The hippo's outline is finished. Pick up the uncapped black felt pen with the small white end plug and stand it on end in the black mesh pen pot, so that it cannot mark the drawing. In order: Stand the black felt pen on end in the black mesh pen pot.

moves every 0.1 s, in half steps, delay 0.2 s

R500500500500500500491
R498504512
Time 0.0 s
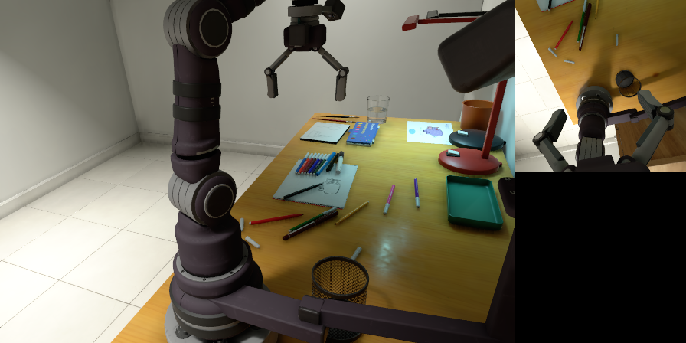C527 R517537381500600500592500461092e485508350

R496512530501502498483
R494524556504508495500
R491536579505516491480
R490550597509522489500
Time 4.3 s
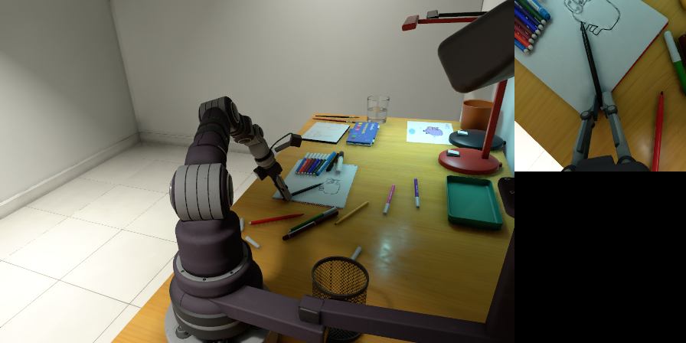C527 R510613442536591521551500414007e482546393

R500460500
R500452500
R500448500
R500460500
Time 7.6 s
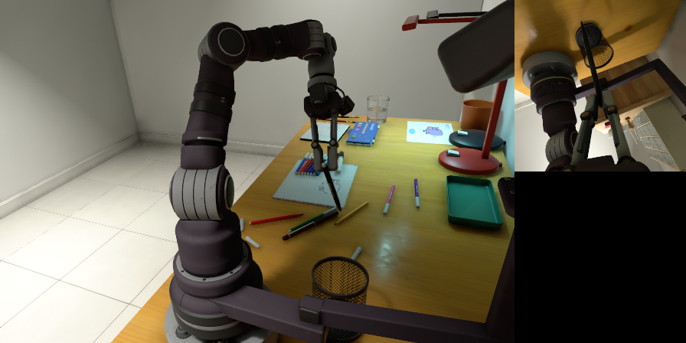C527 R524558369494574433594482472007e489517373

R506504413475494529500
R502508423482496519500
R499510440
R497506465
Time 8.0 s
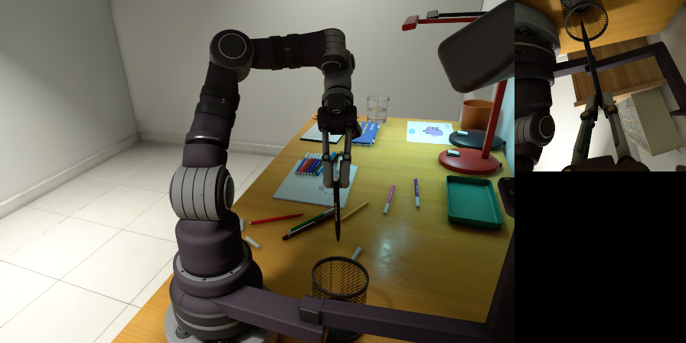C527 R525557354485560421598496479007e492521377

hold
R501500496500498500500
hold
hold
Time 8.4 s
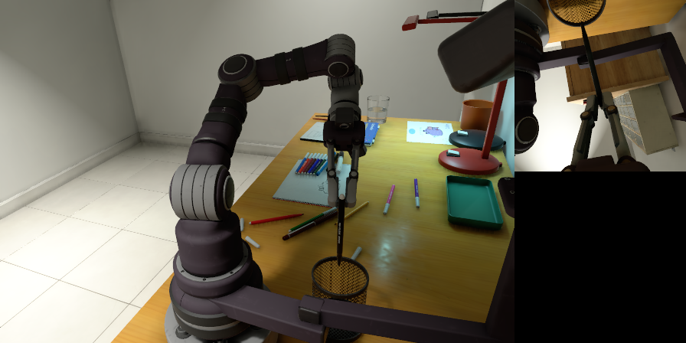C527 R525558346483556419598500479007e494529384

R500500500
hold
hold
R500520500
R500542500e496542525
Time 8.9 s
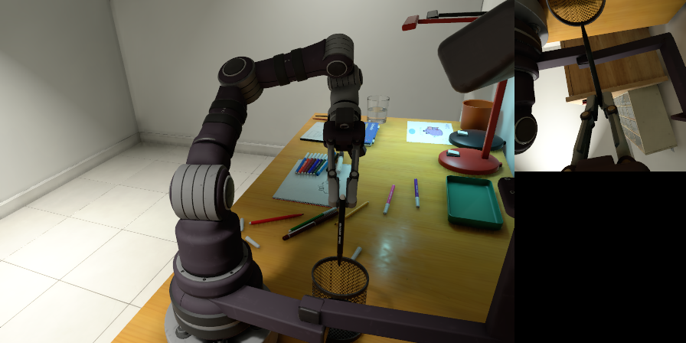C527 R525558346484556419598500480007e493530384

R500568497e492558532
R501584496e490556528
R501592496e493552522
R499592494
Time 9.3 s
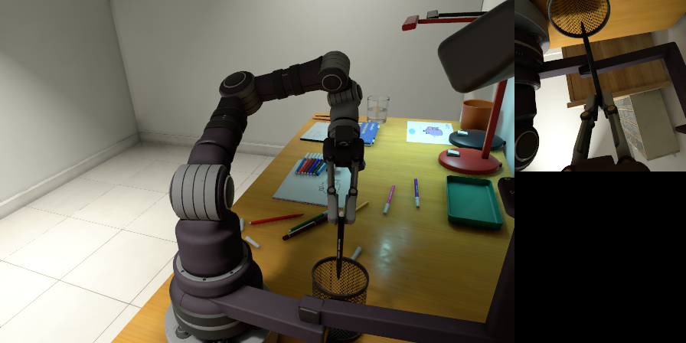C527 R525566345483556419598500480007e493536388

R499580494
R498564496
R500544497
R500530497
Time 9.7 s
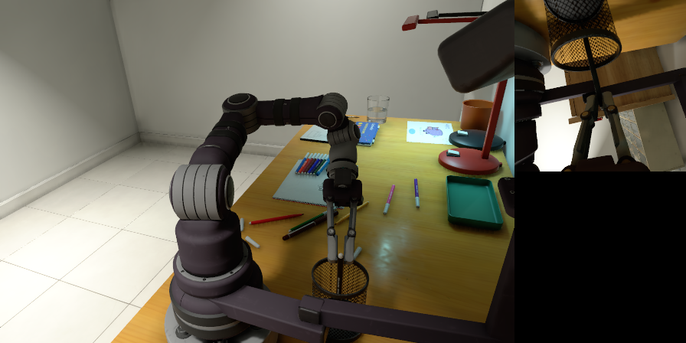C527 R525581344484556418598500480007e492545391

hold
hold
R500502500
hold
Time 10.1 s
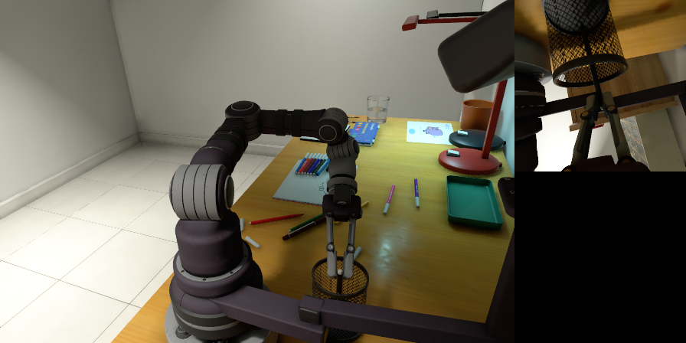C527 R525586344484556419598500480007e493548392

hold
R500500500500500500510
hold
hold
hold
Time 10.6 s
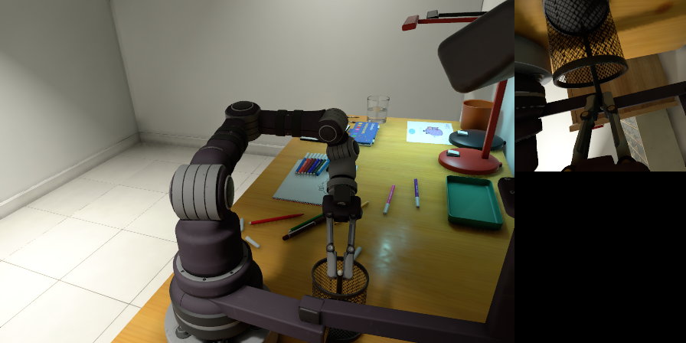C527 R525587344484556419598500480010e493548392

hold
hold
R501490506
R503472512
R504450527500500500535
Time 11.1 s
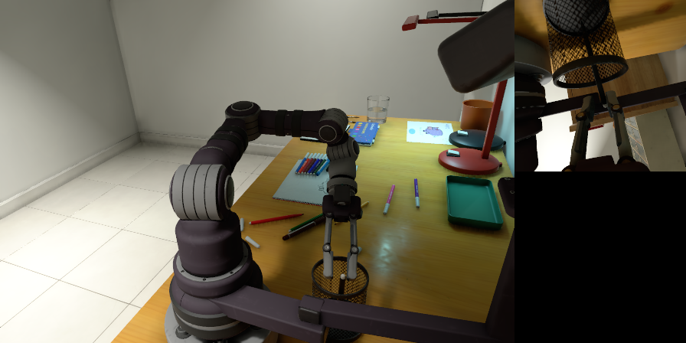C527 R525587344484556419598500480017e493548392

R507428539
R509422543
R509428540
R508448529
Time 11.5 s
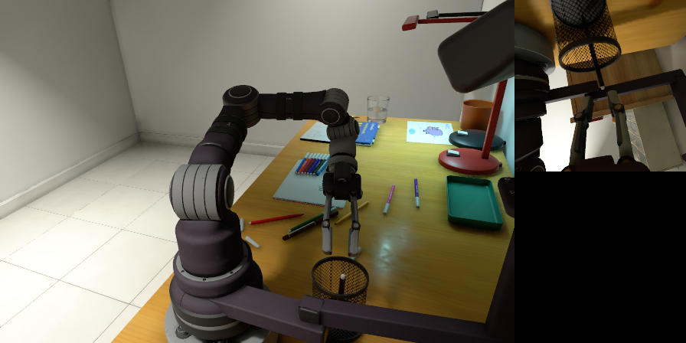C527 R525579348484556419598500480021e493541390

R505470517
hold
hold
hold
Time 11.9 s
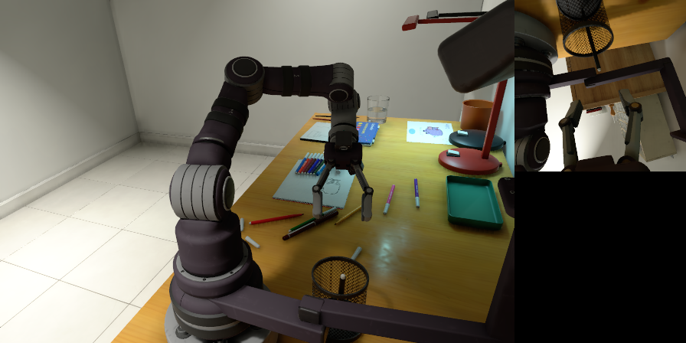C527 R526569354484556419598500480052e495530384

hold
hold
hold
hold
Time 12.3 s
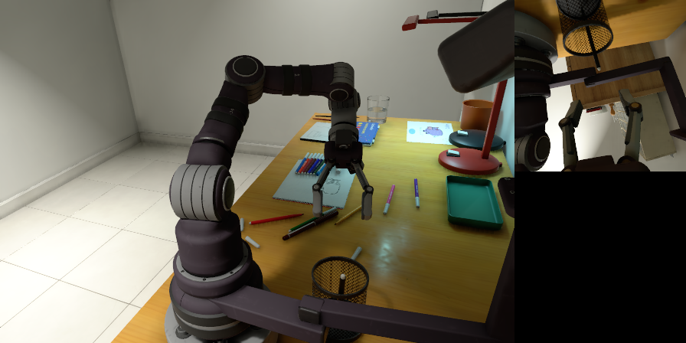C527 R526569354484556419598500480052e495529384

hold
hold
hold
hold
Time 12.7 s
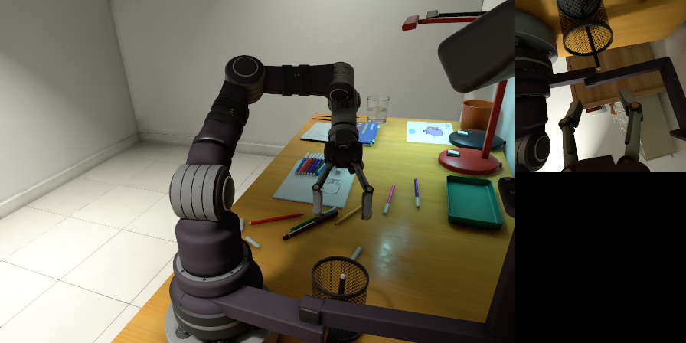C527 R526569354484556419598500480052e495529384

done
